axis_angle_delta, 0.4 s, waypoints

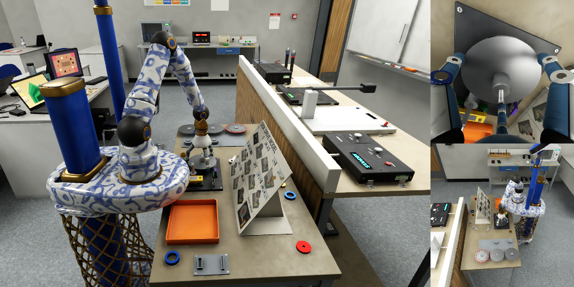R 232 302 845, 0 0 -100, 100 2 0, 133, tips 0 -75 147, 64 35 148, -65 37 148. Base. Camera 450 -742 1512, -13 87 -47, 99 15 0

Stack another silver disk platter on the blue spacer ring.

position: 0.0 0.0 -0.2; rotation: 0.87 -0.05 0.50 0.2; gripper: 12.0; thumb: 0.0 -0.1 0.0; index: 0.1 0.0 0.0; middle: -0.1 0.0 0.0
